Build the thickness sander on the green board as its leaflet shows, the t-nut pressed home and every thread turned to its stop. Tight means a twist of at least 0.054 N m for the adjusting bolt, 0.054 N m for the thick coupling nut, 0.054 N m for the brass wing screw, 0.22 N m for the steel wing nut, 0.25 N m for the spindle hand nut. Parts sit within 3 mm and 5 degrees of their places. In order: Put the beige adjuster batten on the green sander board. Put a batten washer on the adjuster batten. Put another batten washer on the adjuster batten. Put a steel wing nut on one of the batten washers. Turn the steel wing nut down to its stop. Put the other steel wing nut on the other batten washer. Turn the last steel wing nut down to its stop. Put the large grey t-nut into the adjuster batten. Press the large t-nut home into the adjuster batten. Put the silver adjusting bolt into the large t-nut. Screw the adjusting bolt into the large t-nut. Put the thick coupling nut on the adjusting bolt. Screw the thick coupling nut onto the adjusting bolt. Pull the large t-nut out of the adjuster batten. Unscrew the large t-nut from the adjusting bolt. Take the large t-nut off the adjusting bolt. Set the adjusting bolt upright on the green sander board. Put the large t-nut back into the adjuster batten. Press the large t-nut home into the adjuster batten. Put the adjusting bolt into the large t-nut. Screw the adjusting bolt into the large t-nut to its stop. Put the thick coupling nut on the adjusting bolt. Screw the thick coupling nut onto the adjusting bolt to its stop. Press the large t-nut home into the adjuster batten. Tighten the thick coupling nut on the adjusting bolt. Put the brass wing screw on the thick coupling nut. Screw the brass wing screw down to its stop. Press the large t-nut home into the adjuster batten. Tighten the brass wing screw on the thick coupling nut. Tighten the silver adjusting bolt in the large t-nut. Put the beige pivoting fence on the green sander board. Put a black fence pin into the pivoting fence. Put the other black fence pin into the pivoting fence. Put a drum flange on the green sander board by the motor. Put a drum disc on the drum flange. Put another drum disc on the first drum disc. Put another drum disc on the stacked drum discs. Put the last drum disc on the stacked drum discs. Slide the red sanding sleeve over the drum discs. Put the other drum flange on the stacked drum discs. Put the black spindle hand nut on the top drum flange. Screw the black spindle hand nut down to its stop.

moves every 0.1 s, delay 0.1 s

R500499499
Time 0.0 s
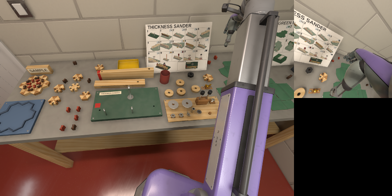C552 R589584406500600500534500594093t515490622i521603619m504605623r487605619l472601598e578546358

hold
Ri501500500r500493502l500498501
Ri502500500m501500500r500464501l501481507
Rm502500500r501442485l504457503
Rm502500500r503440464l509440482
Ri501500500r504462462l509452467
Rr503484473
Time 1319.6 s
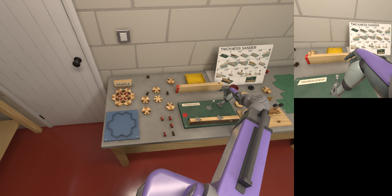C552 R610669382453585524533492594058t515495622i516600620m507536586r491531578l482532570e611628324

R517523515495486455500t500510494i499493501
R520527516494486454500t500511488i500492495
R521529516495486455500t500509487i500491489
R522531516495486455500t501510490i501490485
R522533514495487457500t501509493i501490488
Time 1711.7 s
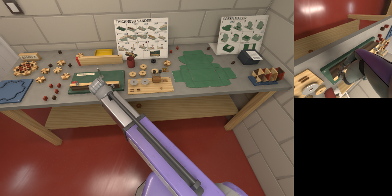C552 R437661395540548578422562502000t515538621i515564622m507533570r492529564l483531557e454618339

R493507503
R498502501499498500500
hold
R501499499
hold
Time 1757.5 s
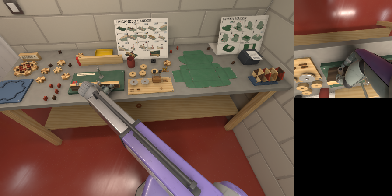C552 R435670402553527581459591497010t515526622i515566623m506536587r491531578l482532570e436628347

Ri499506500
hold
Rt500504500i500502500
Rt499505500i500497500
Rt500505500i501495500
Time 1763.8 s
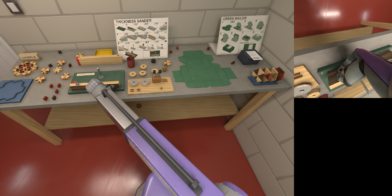C552 R436670402540545579430572494000t515532622i516560622m507534582r491531574l483531566e449624347

R507497500496499550500i501497500r500499496
R507498500496500546500t501504499i500499500l501500500
R507498500497500541500m500501500r500500499l500500502
R506499500497500537500t502505499m500501501
R505500501497500537500t502507498i500496499m500501500
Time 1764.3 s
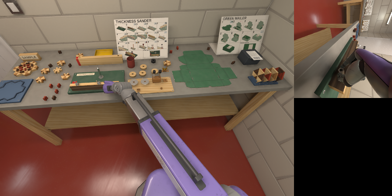C552 R436670401493565576400499492000t514532622i516561622m507533578r491529571l483531562e480631347

R505501501497500537500m500500499r500500498l501500500
R505501501498500537500t503507498i501494499m500499498r500500497
R504502500498500537500m500499498l501500499
R504502501498500537500r500500497
R503501501499500527500t502506499i500495499m500500499r500500497
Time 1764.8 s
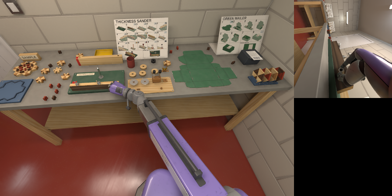C552 R437670402455553572420441494000t514532622i516560622m507533577r492530570l483531562e493650348

R502501501500501513500t502505499i500497499r500500498
R501500500t501504499i500498499m500500501r500500499l500500502
Rm500501503r500500501l500500503
Rt501506498i501494499m500501502
Rm500500499r500500499l501501501
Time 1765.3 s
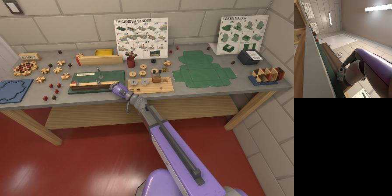C552 R437670402445541572436423495000t515533622i516561622m507533578r492530570l483531562e494660348

Rr500500497l501501499
R500498500m500499498
hold
Rt501505499i500496499
R501499500t501504499i500498499m500500501r499500500l501500502
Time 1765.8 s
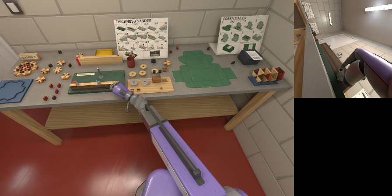C552 R437669402445541572436423495000t515532622i516560622m507533576r492530569l483531562e494660348

Ri500499500m500501502r500500501l501500503
Rm500501504r500500502l500500504
Rt500504499m500500502l500500502
Rt500501500i500499500m500499499r500500499l500500499
Rt500499500i500500499m500499497r500500498
Rt500499500i500501500
R500499499500500495500t500499500m500500499
R498498499502499480500t500499500i500502500
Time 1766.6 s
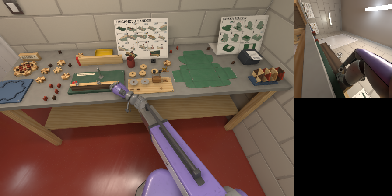C552 R437669402445541572436423495001t516531622i516562622m507533577r492530571l482531563e494660348

R497497499503499465500t500496500i500504500
R498495499504500460500t500493500i500507500m500501504r500500503l500501502
R499495499503501461500i500507500m500502507r499500504l500500504
R498496499503500463500m499503507r499500505l500500505
R498497500503500463500i499502500m499502505r500501503l500500504
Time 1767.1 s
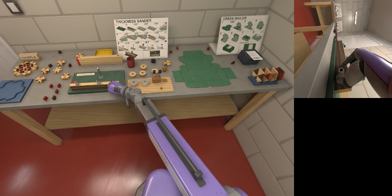C552 R436670402471560574407465492011t516525622i516568623m507534581r492530573l482531564e489641347

R497499499503500463500t499500500m500501503r500501503l500501504
R497499499504501461500m500501502r500501502
R497500499504501456500i500501500
R496501499504501451500l500501502
R496502499504501449500
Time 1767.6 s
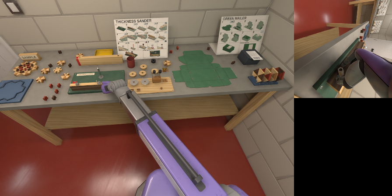C552 R436670402513561578405531491014t515524622i515571623m506536586r491531578l482532569e469626347

R496502499505501450500
R497502499504501456500
R498502498503501466500
R500502498501501480500
hold
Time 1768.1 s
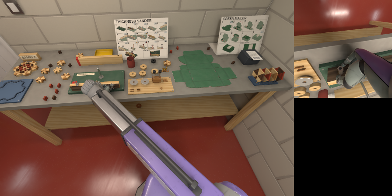C552 R435669402550530581453588497014t515524622i515570623m506537586r491531578l482532570e438626347

Ri500503500
hold
Rt500501500i500501500
Rt500505500i500498500
Ri500495500
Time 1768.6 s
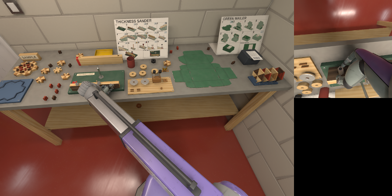C552 R435669402553526581459591497013t515524622i515568623m506537586r491531578l482532570e436628347

R501500500t500505500i500498500
Rt500505500i500497500
Rt500504500i500497500
R501499500500500501500t500502500i500498500
R502497500499500513500t501506498i501493499m500499497r500499497l501499498
